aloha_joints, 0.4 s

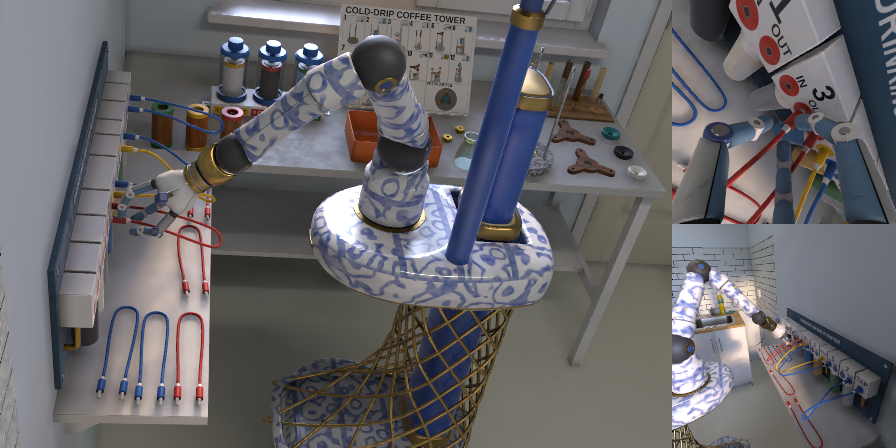R joints -61 35 -50 124 -22 -15 112, 599 123 188, 74 0 -67, 33 -87 37, 30, tips 0 -23 146, 20 11 146, -20 11 147. Torso joints 563. Base. Camera 508 1518 1253, -17 -79 -59, -98 11 14
[-1.060, 0.606, -0.864, 2.165, -0.387, -0.262, 1.951, 0.21, 0.000, -0.023, 0.146, 0.020, 0.011, 0.146, -0.020, 0.011, 0.147, 0.563, 0.000, 0.000, 0.000]

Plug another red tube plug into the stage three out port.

[-1.059, 0.617, -0.867, 2.158, -0.384, -0.261, 1.948, 0.20, 0.000, -0.022, 0.146, 0.019, 0.011, 0.146, -0.018, 0.011, 0.147, 0.563, 0.000, 0.000, 0.000]
